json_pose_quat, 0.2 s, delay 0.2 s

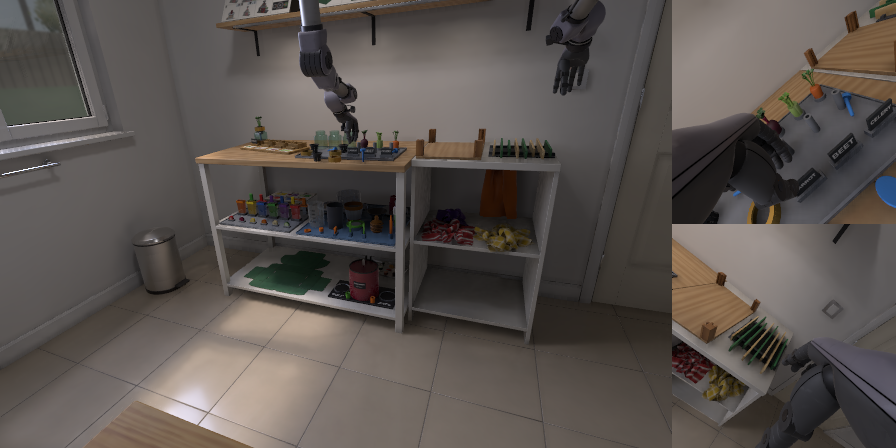R 354 -517 1130, 0 0 -100, 100 0 0, 96, tips 15 -12 123, 26 105 124, 5 106 125, -16 106 122, -40 102 103. L 484 267 945, 6 -1 -100, -99 13 -6, 22, tips 15 -28 125, 22 -65 125, 5 -65 125, -11 -40 66, -27 -38 60. Base. Camera -1082 -332 1206, 85 38 -37, 39 -92 -6
{"right": {"position": [0.354, -0.517, 1.130], "rotation": [0.000, -0.707, -0.707, 0.000], "gripper": 0.096, "thumb": [0.015, -0.012, 0.123], "index": [0.026, 0.105, 0.124], "middle": [0.005, 0.106, 0.125], "ring": [-0.016, 0.106, 0.122], "little": [-0.040, 0.102, 0.103]}, "left": {"position": [0.484, 0.267, 0.945], "rotation": [0.020, -0.660, 0.751, -0.023], "gripper": 0.022, "thumb": [0.015, -0.028, 0.125], "index": [0.022, -0.065, 0.125], "middle": [0.005, -0.065, 0.125], "ring": [-0.011, -0.040, 0.066], "little": [-0.027, -0.038, 0.060]}, "base": [0.000, 0.000, 0.000]}

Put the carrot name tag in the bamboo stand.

{"left": {"position": [0.483, 0.265, 0.922], "rotation": [0.017, -0.664, 0.748, -0.019], "gripper": 0.017, "thumb": [0.015, -0.032, 0.125], "index": [0.022, -0.062, 0.125], "middle": [0.005, -0.062, 0.125], "little": [-0.027, -0.037, 0.060]}}
